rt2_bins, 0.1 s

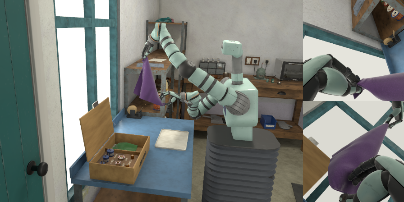R 476 8 286, 77 20 -61, 60 9 79, 27, tips 12 19 104, 18 59 105, 3 59 105. L 597 24 560, 33 12 -94, -50 86 -7, 0, tips 10 -36 105, 19 -40 105, 2 -39 106. Base. Camera 291 1589 758, 16 -95 -28, -98 -17 3

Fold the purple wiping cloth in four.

0 128 128 128 128 128 128 167 128 128 129 128 128 128 128 128 128 128 128 128 128 128 128 255 128 128 128 128 128 128 128 128 128 128 128 128
